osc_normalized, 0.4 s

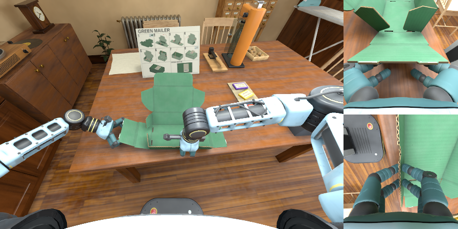R 349 -58 51, 11 3 -99, 99 0 11, 0, tips 19 -5 129, 19 8 129, -19 8 127, -19 -4 127. L 422 206 26, 1 -82 -58, -100 -2 0, 40, tips 19 29 113, 19 -28 112, -19 -28 112, -19 28 112. Base. Head 0 52. Camera 129 2 557, 62 0 -79, 0 -100 0

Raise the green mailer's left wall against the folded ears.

[-0.002, 0.000, -0.034, -0.008, 0.000, 0.000, 1.00, 0.000, 0.000, 0.000, 0.000, 0.000, 0.000, 0.000, 0.000, 0.000, 0.000, 0.000, 0.000, -0.001, -0.210, 0.111, 0.000, 0.000, 0.000, 0.27, 0.000, 0.000, 0.000, 0.000, 0.000, 0.000, 0.000, 0.000, 0.000, 0.000, 0.000, 0.000, 0.000, 0.000, 0.000, 0.000, 0.000]
